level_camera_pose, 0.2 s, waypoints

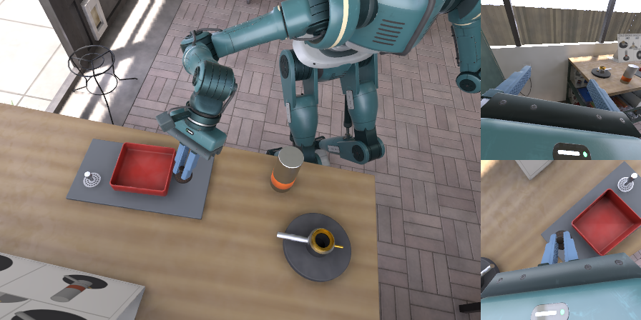R -86 593 314, -31 85 -42, -80 0 59, 12. L 729 439 471, -43 7 -90, -88 22 43, 110. Base. Camera 1504, 5 86 50, 100 -6 0
R479648329469585458420500559012 L682610368457507410412522543110 B500500500

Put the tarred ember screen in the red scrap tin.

R465649335464585462427499568000
